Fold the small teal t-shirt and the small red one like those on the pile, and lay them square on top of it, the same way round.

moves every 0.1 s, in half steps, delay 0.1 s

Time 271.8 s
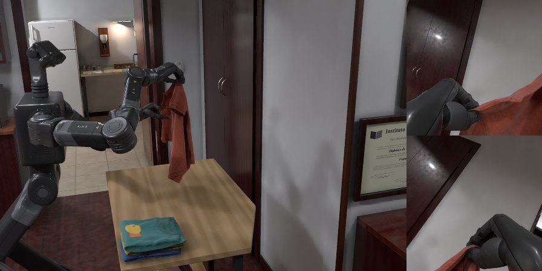C517 R475577691559563551553422534000t515541624i521552626m504548626r488546622l472548609e428604588 L455622729591538481461557427000t513458625i521448626m503449625r487453622l472451609e364661775

R512506483498502500500 L512454530524512505500e506444551
R512508483498504500500 L512454530524512505500e504440551
R510510485 L513454528524510505500e505442545
R512512487500502500500 L515454524526510505500
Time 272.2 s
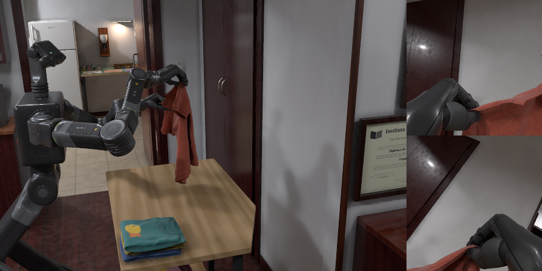C517 R478579687560563550554423533000t515541624i521552626m504548626r488546622l472548609e427606585 L458613735587545481453567442000t513457625i521448626m503449626r487453622l472451609e365649785

R511512489500502500500 L515454522526512505500
R511512489 L516454520524512505500
R511512491498502500500 L518456520524512505500
R513512495498502500500 L518458516524512503500
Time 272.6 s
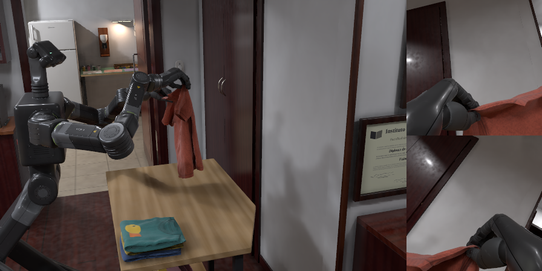C517 R481582685560563549554423533000t515541624i521552626m504548626r488546622l472548609e426608584 L462605740584552483446573459000t512457624i521448626m503449626r487453622l472451609e365638792

R512512497 L518458516526512503500
R512512499500502500500 L519460512526512505500
R512510497500504500500 L521462513524510505500
R512512501 L521464511524510505500e505446513
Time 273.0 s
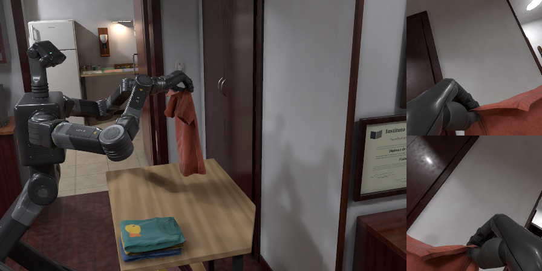C517 R484585684561564547555423532000t515541624i521552626m504548626r488546622l472548609e426609584 L466597743580558486441577477000t512457624i521448626m503449626r487453622l472451609e367627795

R512512501498502500500 L519466508524512505500
R512510501498502500500 L519464510524512505500
R512510503 L519468508524512505500
R506506503500502500500 L511478505
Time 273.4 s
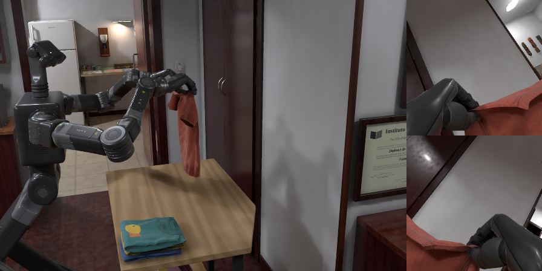C517 R487588685562564546556423532000t515541624i521552626m504548626r488546622l472548609e427610585 L471590745577563489436577496000t512457624i521448626m502449626r487453622l472451609e368617796

L502490500506502501500
hold
hold
hold
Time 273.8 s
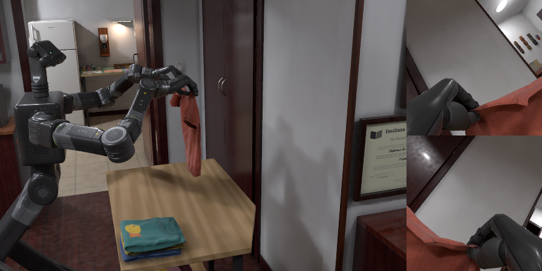C517 R488589685562564545556424532000t515541624i521552626m504548626r488546622l472548609e427611586 L472589746576564491435576501000t512457624i521448626m502448626r487453622l472451609e368615796

hold
hold
hold
R498496500 L498496498
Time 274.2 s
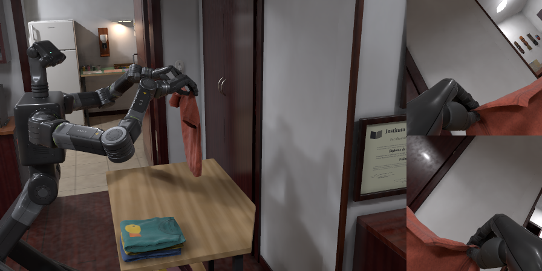C517 R488589685562564545556423532000t515541624i521552626m504548626r488546622l472548609e427611586 L472589746576564491436576500000t512457624i521448626m502448626r487453622l472451609e368615796

hold
hold
hold
hold
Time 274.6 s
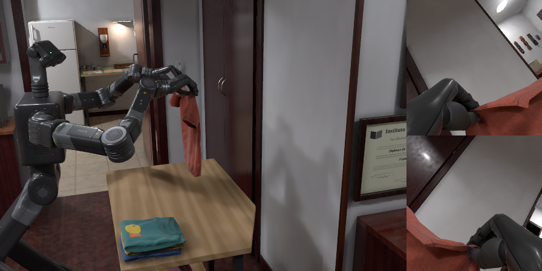C517 R488589685562564545556424532000t515541624i521552626m504548626r488546622l472548609e427611586 L472589746576564491436576500000t512457624i521448626m502448626r487453622l472451609e368615796

hold
hold
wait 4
R502498500 L500498500
R518502504500498498500 L517502506500502498500
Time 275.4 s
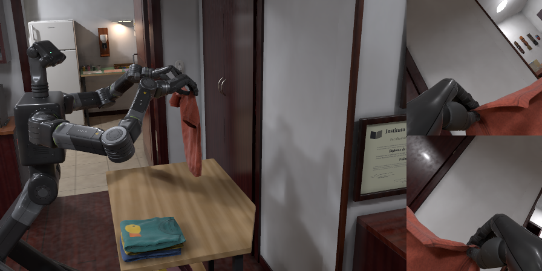C517 R488589685562564545556423532000t515541624i521552626m504548626r488546622l472548609e427611586 L472589746576564491436576500000t512457624i521448626m502448626r487453622l472451609e368615796

R537504509502498496500e506502513 L537504513500502496500
R547506512503498494500 L546506516499502494500
R549506514503498494500 L549506514499502494500
R547506514502498496500 L547506514501502494500
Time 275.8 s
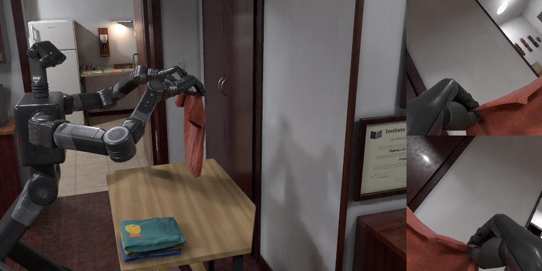C517 R497590688563562547553421531000t515541624i521552626m504548626r488546622l472548609e429612589 L482590749578562489438579501000t512457624i521449626m502448626r487453622l472451609e372617794

R545506512502498496500 L544506515501502494500
R543508511503498494500 L542508515499502494500
R543512511503498494500 L543512513499502494500
R541518513502496496500 L541520513500504496500
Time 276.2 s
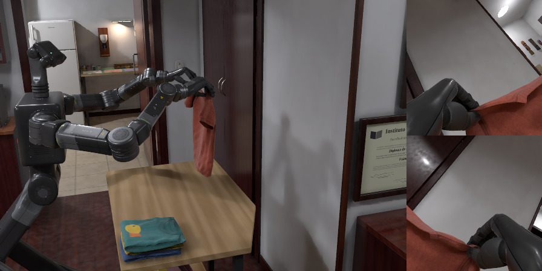C517 R507592691564559549551419531000t515541624i521552626m504548626r488546622l472548609e430614595 L492592752580559488441581502000t512457624i521449626m502448626r487453622l472451609e376618791

R541522511502496496500 L539524513500504496500
R539526511502496496500 L537524513500504496500
R535530510502496496500 L535530512500504496500e516496488
R531532510 L531530512500504496500
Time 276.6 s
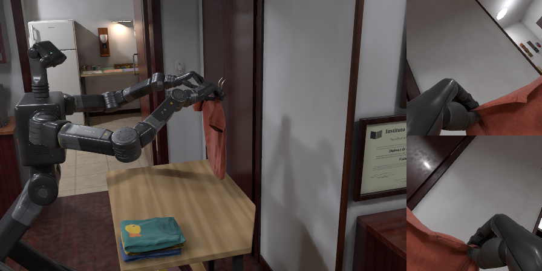C517 R516598694563557552548418531000t515541624i521552626m504548626r488546622l472548609e431616599 L500598755581557486443582504000t512457624i521449626m502448626r487453622l472451609e378618788

R527534507500496498500 L527532509
R515534506 L517534506498502498500
R506536501 L506538503500502500500
R494538499 L492540499500502502500
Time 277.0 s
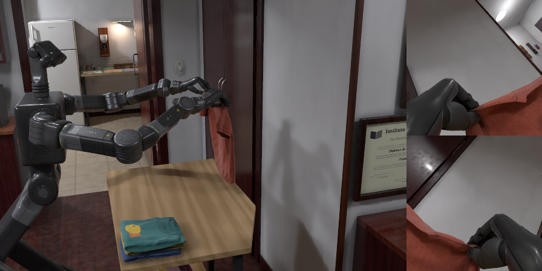C517 R520606695563557553547418532000t515541624i521552626m504548626r488546622l472548609e432620602 L505606756581556484444582505000t512457624i521449626m502448626r487453622l472451609e379620787

R484540496500500502500 L482538496500500502500
R476542495498500504500 L477542493500500504500
R473542493e490524483 L475542493502500504500
R471540492498498502500e488526482 L471540492
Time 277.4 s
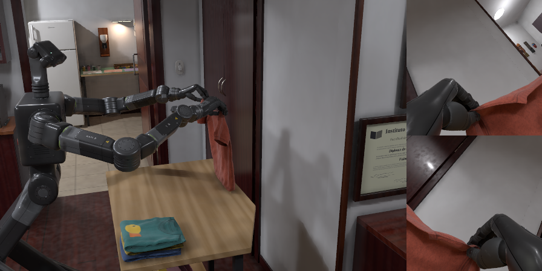C517 R517615695562558553548419533000t515541624i521552626m504548626r488546622l472548609e430626600 L501615755580558484442581505000t512457624i521449626m502448626r487453622l472451609e376627788

R467538490498498504500e486528480 L467540492500502502500
R465536492e484530480 L465536490500502502500
R463536489500498502500 L463536491502502504500
R463534491498498502500 L463534489
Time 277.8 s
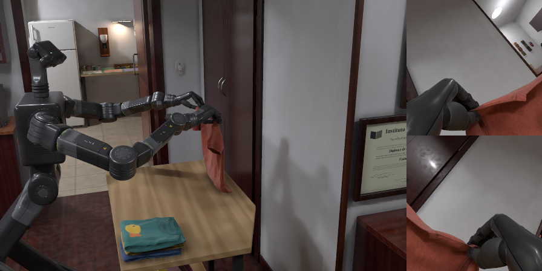C517 R510624693560560553549420534000t515541624i521552626m504548626r488546622l472548609e426633595 L494624754578560483440580506000t512457624i521449626m502448626r487453622l472451609e370634790

R463534489498498502500 L463534489500502502500
R463538491498498502500 L463536489500502502500
R463538491498498502500 L463536491500502504500
R463534491 L463536489
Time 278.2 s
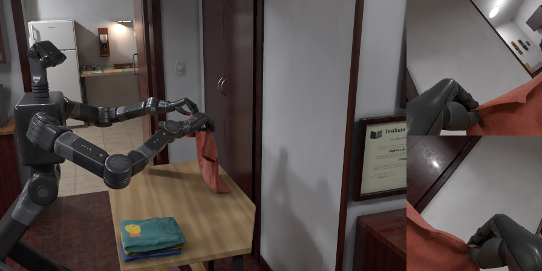C517 R502632691559561553550421536000t515541624i521552626m504548626r488546622l472548609e422639591 L487632752577561482439579507000t512457624i521449626m502448626r487453622l472451609e364641791

R463534489500498504500 L463536491502502502500
R463536489 L463536491502502502500
R463536491498498502500 L463532491500502504500
R463534491498498502500 L463534489
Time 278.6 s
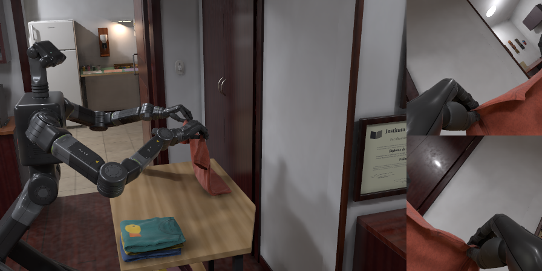C517 R495640689557563553551422537000t515541624i521552626m504548626r488546622l472548609e417645587 L479640750575563482437577508000t512457624i521449626m502448626r487453622l472451609e358646792

R463534489498498504500 L463534489502502502500
R461534489 L461536489502502502500
R461534491498498502500 L461532489502502504500
R461532491498498502500 L461532489
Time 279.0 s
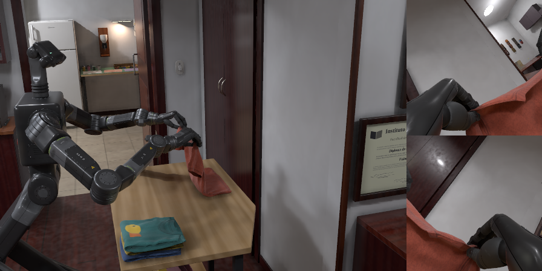C517 R487647687555565553552424539000t515541624i521552626m504548626r488546622l472548609e412649583 L471647748574565481436576509000t512457624i521449626m502448626r487453622l472451609e351651792

R461532491498498504500 L461532491500500504500
R461532489 L459534491500502504500
R461532489498500502500e474514481 L459532489
R461532489498498502500 L461532489502502502500
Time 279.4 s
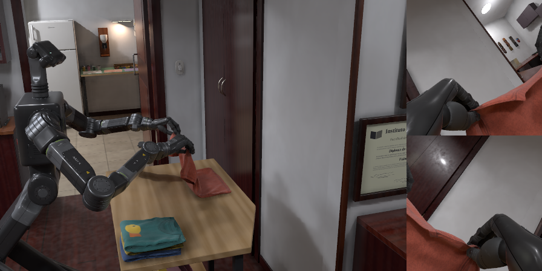C517 R479655685554567552553426541000t515541624i521552626m504548626r488546622l472548609e406653580 L463654746572566481434574509000t512457624i521449626m502448626r487453622l472451609e343655791

R461532491498498504500 L461532489502502504500
R461532491498498504500 L461532491
R459534489 L461534491500500504500
R459534489498498502500 L461534489500502504500
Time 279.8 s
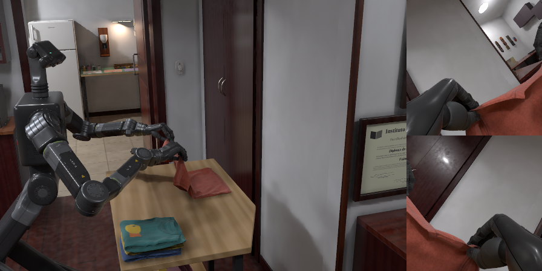C517 R471662682552568552554427542000t515541624i521552626m504548626r488546622l472548609e401656576 L455662744570568480432573510000t512457624i521449626m502448626r487453622l472451609e336658791

R461532491498498504500 L461532489e466506500
R463532491 L461532489502502502500e464506498
R463532491498500502500 L463530489502502504500
R476520495 L477518493
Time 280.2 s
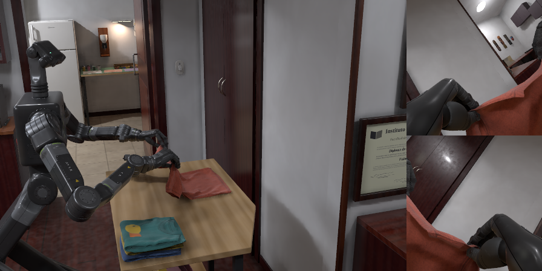C517 R463669680550570551555429544000t515541624i521552626m504548626r488546622l472548609e394660573 L447669741568570480431571512000t512457624i521449626m502448626r487453622l472451609e328660790

R492506497
hold
hold
R500498500
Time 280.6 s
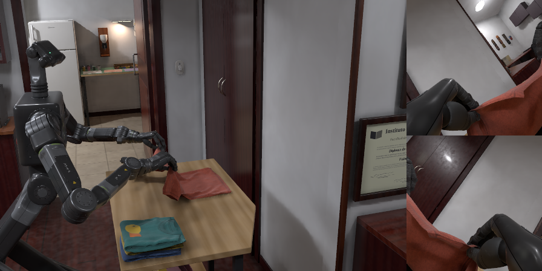C517 R462670680550570551555429544000t515541624i521552626m504548626r488546622l472548609e393660573 L446670741568570480430571512000t512457624i521449626m502448626r487453622l472451609e327660790

hold
L500500502
hold
L502500500
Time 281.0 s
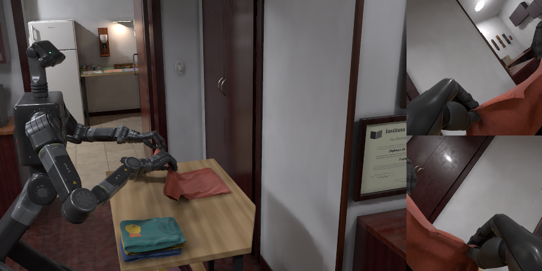C517 R462670680550570551555429544000t515541624i521552626m504548626r488546622l472548609e393660573 L446670741568570480430571512000t512457624i521449626m502448626r487453622l472451609e327660790

hold
hold
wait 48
B493500500
B479500500
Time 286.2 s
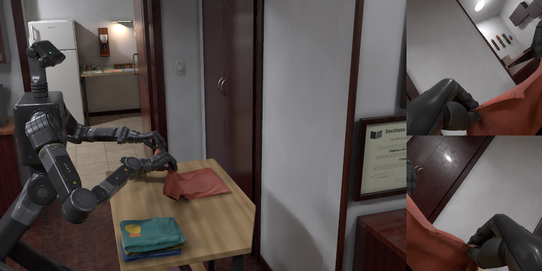C517 R462670680550570551555429544000t515541624i521552626m504548626r488546622l472548609e392660573 L446670741568570480430571512000t512456624i521449626m502448626r487453622l472451609e327660789

B464500500
B453500500
B449500500
B451500501
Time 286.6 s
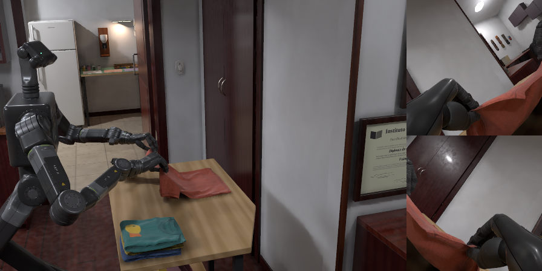C517 R446670676550570551555429544000t515541624i521552626m504548626r488546622l472548609e374660568 L430670737568570480430571512000t512456624i521449626m502448626r487453622l472451609e308660785

B460500501
R512504501500500502500 B473500500
B489500500
hold
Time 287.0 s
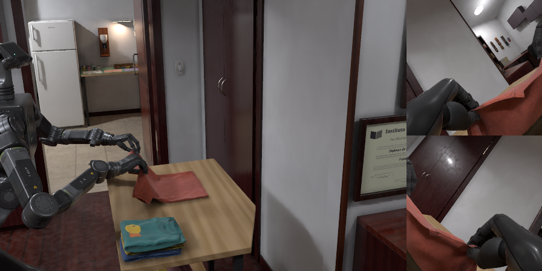C517 R430669672550570551555429544000t515541624i521552626m504548626r488546622l472548609e363660565 L415669733568570480431571512000t512456624i521449626m502448626r487453622l472451609e297660781

R508504503
hold
hold
hold
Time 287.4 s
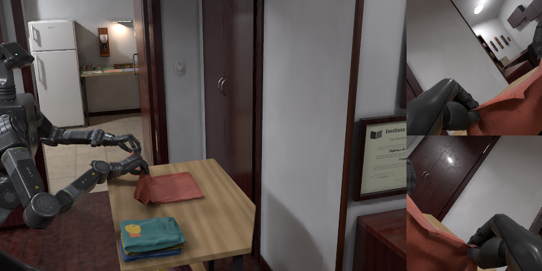C517 R432670673549570551555429544000t515541624i521552626m504548626r488546622l472548609e363660565 L417670733568571480430571512000t512456624i521448626m502448626r487453622l472451609e297660782

hold
hold
hold
hold
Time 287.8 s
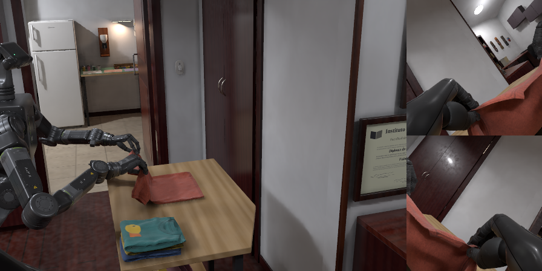C517 R432670672550570551555429544000t515541624i521552626m504548626r488546622l472548609e363660565 L416670733568570480430571512000t512456624i521448626m502448626r487453622l472451609e297660782

hold
hold
hold
hold
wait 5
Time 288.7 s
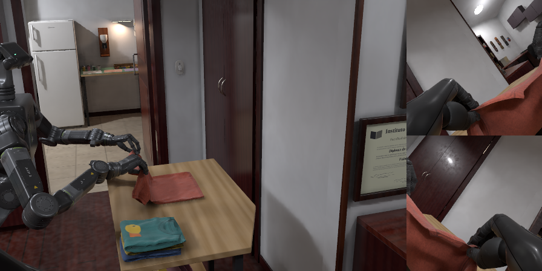C517 R432670672550570551555429544000t515541624i521552626m504548626r488546622l472548609e363660565 L416670733568570480430571512000t512456624i521448626m502448626r487453622l472451609e297660782

hold
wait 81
R488508499493498495500 L488506497508502499500
R478516495485498492500 L479516493516504498500
R472520495481496490500 L473520491520504498500
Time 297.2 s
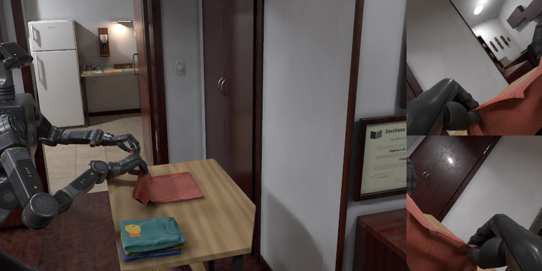C517 R430671672551571549553430547000t515541624i521552626m504548626r488546622l472548609e362660564 L415671733568571482431570515000t512456624i521448626m502448626r487453622l472451609e295660782

R472520495481496490500 L473520489522504499500
R474520495481496490500 L475520491522504501500
R474522495483496490500 L475522491520504500500
R474522495485496492500 L475522491518504500500
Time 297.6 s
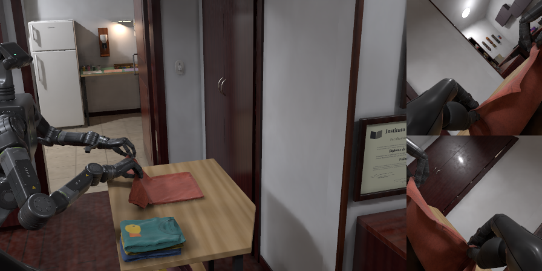C517 R425676671555573541547433557000t515541624i521552626m504548626r488546622l472548609e360660563 L409676731568573491431567528000t512456624i521448626m502448626r487453622l472451609e292660782

R474524495485498492500 L473524493516502500500
R474526495487498494500 L475524493514502500500
R474526495489498495500 L475526493512502501500
R474526495488498497500 L475526493512502501500
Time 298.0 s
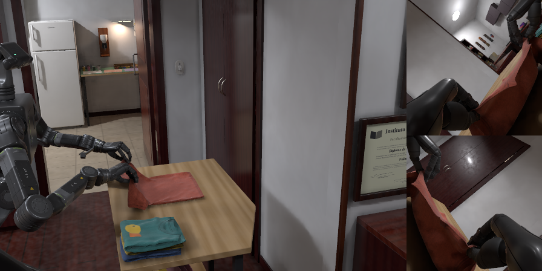C517 R420681669558574534542436565000t515541624i521552626m504548626r488546622l472548609e357661561 L404681730568573498432564536000t512456624i521448626m502448626r487453622l472451609e288661781

R474526495488498497500 L477526493512502501500
R474528495488498497500 L477526491512502501500
R476526495490498497500 L477526491510502501500
R486516496494498497500 L485516494506502501500
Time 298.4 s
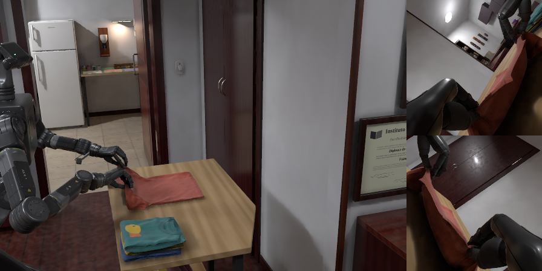C517 R414687668560574529539441570000t516541624i521552626m504548626r488546622l472548609e354662561 L399687728567574504432560542000t512456624i521448626m502448626r487453622l472451609e283662779

hold
hold
hold
hold
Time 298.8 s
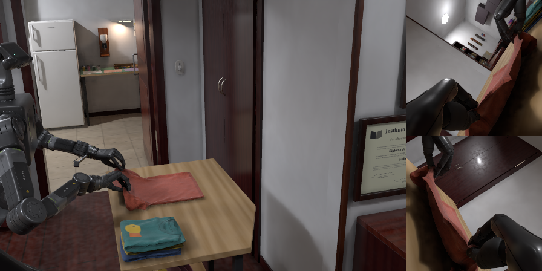C517 R413688668561574528538441571000t516541624i521552626m504548626r488546622l472548609e353662561 L397688728567574504432559544000t512456624i521448626m502448626r487453622l472451609e283662779

hold
R502500500
R504500500
hold
hold
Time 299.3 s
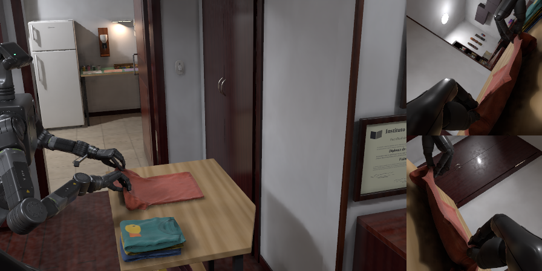C517 R413688668561574528538441571000t516541624i521552626m504548626r488546622l472548609e354662561 L397688728567574504432559544000t512456624i521448626m502448626r487453622l472451609e283662779

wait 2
R500498502
R497498508 L503498492
R494498515 L502498482
R493498521 L503498478
R491498521e510508517 L503498478502500500500
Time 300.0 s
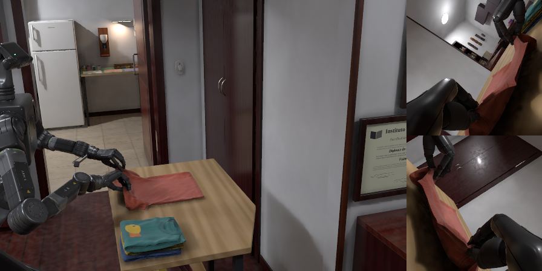C517 R413688670561574528538441571000t516541624i521552626m504548626r488546622l472548609e354664563 L397688726567574504432559544000t512456624i521448626m502448626r487453622l472451609e284664777

R491498521 L505498478
R493498521 L503498476
R493500521 L503500476
R494502519 L503500478
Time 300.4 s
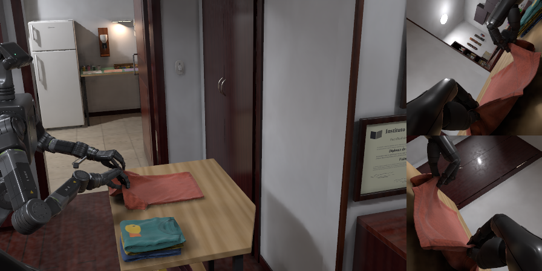C517 R411688674561574528538441571000t516541624i521552626m504548626r488546622l472548609e355666566 L398688721567574505432558544000t512456624i521448626m502448626r487453622l472451609e286667775

R492502519 L503502478
R492504519 L503502478
R491504521 L503504478
R494504519 L502504480
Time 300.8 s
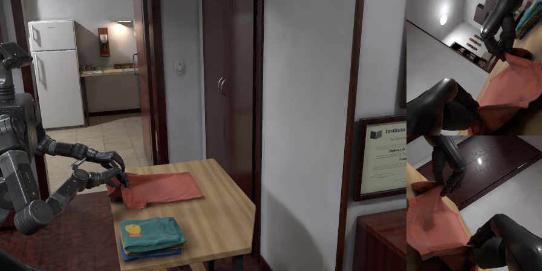C517 R409689678561574528538441571000t516541624i521552626m504548626r488546622l472548609e355669570 L399688717567574505432558544000t512456624i521448626m502448626r487453622l472451609e287670772

R497502512
R500500504 L500500496
hold
hold
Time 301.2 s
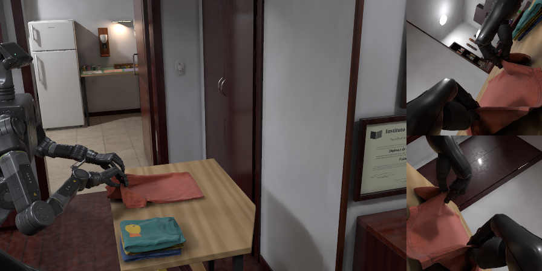C517 R408689680561574528538441571000t516541624i521552626m504548626r488546622l472548609e355670572 L399689714567574505432558544000t512456624i521448626m502448626r487453622l472451609e288671770

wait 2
R496508503 L498510496
R491518505 L497520492
R489524505498500502500 L495524489500498502500
R492524503498502502500 L493522491
R492524501 L493522495500498502500e493504493
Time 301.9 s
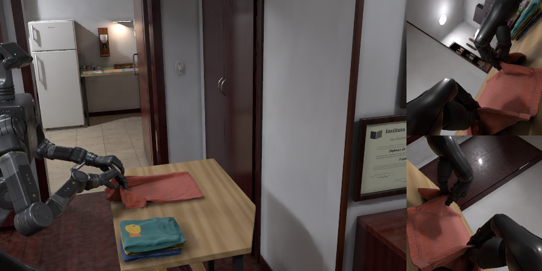C517 R406693681560575528539442572000t516541624i521552626m504548626r488546622l472548609e352672573 L398693713566575505431558544000t512456624i521448626m502448626r487453622l472451609e286673767

R492524499500502502500 L492524499500500504500e490502497
R493522495502502504500 L490522501498500504500e487502494
R493520491502502504500 L490520503498498504500e483502494
R494518487502500504500 L489518507498498502500e482500496
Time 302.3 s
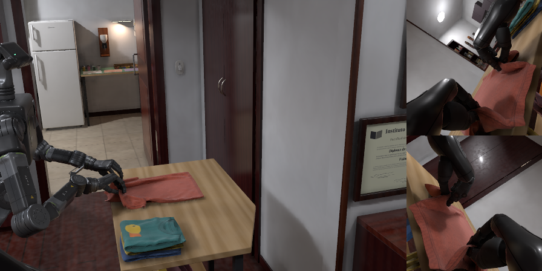C517 R405698681559576527541443571000t516541624i521552626m504548626r488546622l472548609e349673573 L396698713565576505430557543000t512456624i521448626m502448626r487453622l472451609e283673766

R496516483502500504500 L489516511498498502500
R496512479 L488512517498500502500
R497508477502502502500 L488508519498500502500
R499504476 L489506521496500502500
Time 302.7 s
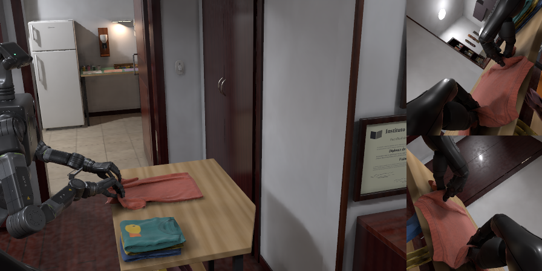C517 R403701677558577528542443570000t516541624i521552626m504548626r488546622l472548609e346672569 L393701715564577504429557541000t512456624i521448626m502448626r487453622l472451609e279672766

R499504476502500502500e495486477 L487504523
R501504474502500502500e497484475 L487502525498498500500
R501502474504500502500 L489502523498498500500
R501502472 L489502523496500500500
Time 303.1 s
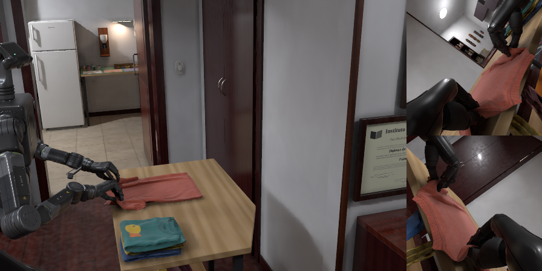C517 R403702672557577528544442569000t515541624i521552626m504548626r488546622l472548609e344670565 L390702720564577503428558539000t512456624i521448626m502448626r487453622l472451609e275670768

R501500474504500500500 L489502525496500500500
R501500474 L489500525496500500500
R501500476502500502500 L489500523496500500500
R502500484502500502500 L494500515
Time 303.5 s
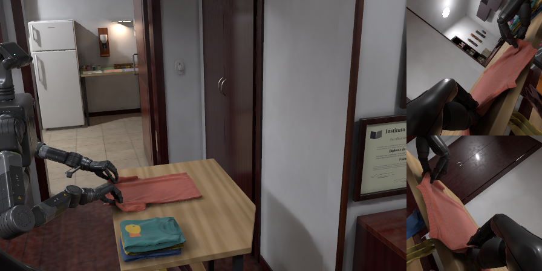C517 R403702666556577530544441568000t515541624i521552626m504548626r488546622l472548609e341667560 L387702725564577500429559538000t512456624i521448626m502448626r487453622l472451609e271667769

hold
hold
R502500500
hold
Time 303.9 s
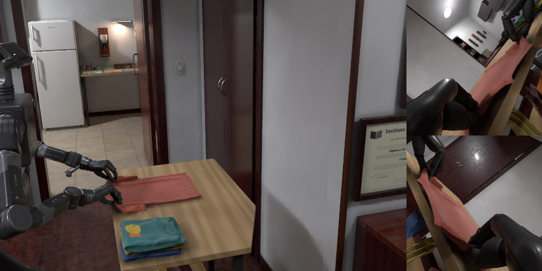C517 R403702665556577531544441567000t515541624i521552626m504548626r488546622l472548609e341667560 L387702726564577500429560537000t512456624i521448626m502448626r487453622l472451609e270667770

hold
hold
hold
L504500500
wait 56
R502498500t504533482i498480491m501491494r500503500l500503501 L502498500t507467481i498521490m502510494r500498500l500498500
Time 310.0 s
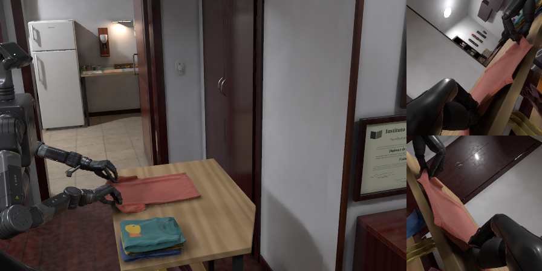C517 R403702665556577531544441567000t515541624i521552626m504548626r488546622l472548609e341667560 L387702726564577500429560537000t512456624i521448626m502448626r487453622l472451609e270667770

Rt502512493i499497497m500505498r499511501l499511501 L502496500t505489493i499502498m502498497r499489501l499490501
R502496500t499489500i500513500m499514500r499520500l499522501 Lt503513500i500488500m502486500r499480500l499482501
Rt499482501i499517500m498516500r500520500l500517500 L502496500t503521501i500483500m501485500r500484500l500480500
R502496500t499478502i500517499m498516500l501509499 L502496500t503524502i500482499m501485501r501492499l501487499
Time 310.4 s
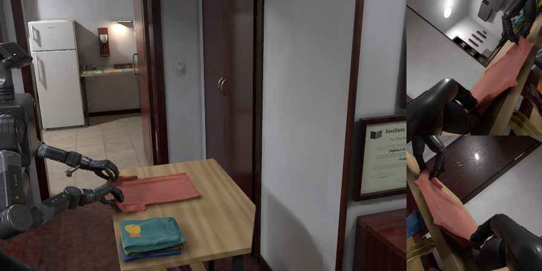C517 R403702665556577531544441567012t515534624i521563626m505561626r487565622l471567610e341666559 L387702726564577500429560537013t515465624i521438626m504436625r486436622l471434610e270667770

R502496500t500488501i500508500l502505499 L500496500t501513501i500490499m500493500r501494500l501493499
R502496500t500497500m500505500l501504499 L500496500t500503500i500498500m500498500
R502496500i500499500 L502496500i500501500
R502496500 L502496500
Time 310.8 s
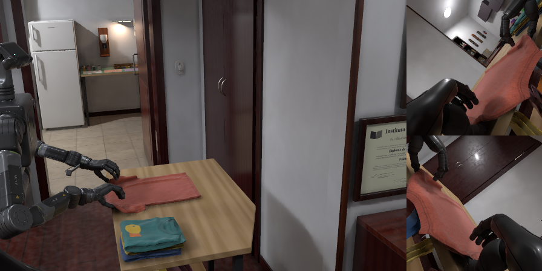C517 R403701665556577531544441567032t515523624i521571626m504570625r487570622l473572609e341666559 L387701726564577500429560537033t515477624i521429626m504430626r487430622l472427609e270667770

R500496500 L502496500t500499500
R496496498 L496496500
R493498495 L492496499
R487498494 L484498498
